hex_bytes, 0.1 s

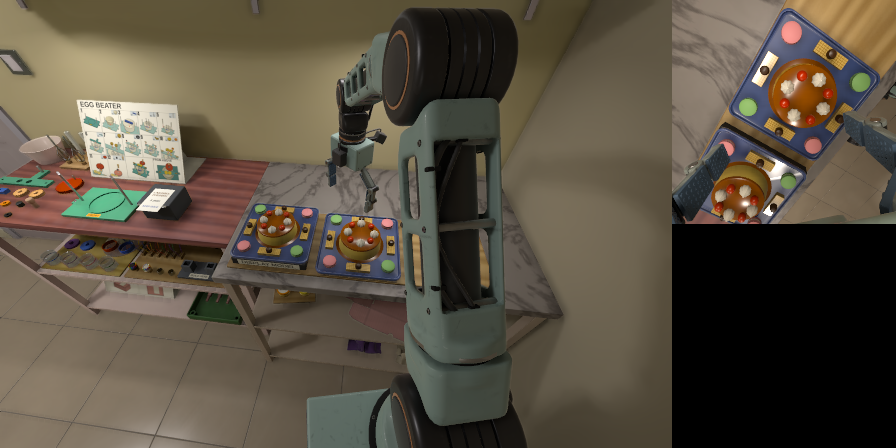R 38 504 585, 0 100 -1, 66 0 -75, 138. Base. Camera 695, 0 72 69, 100 0 0

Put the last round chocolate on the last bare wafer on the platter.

done
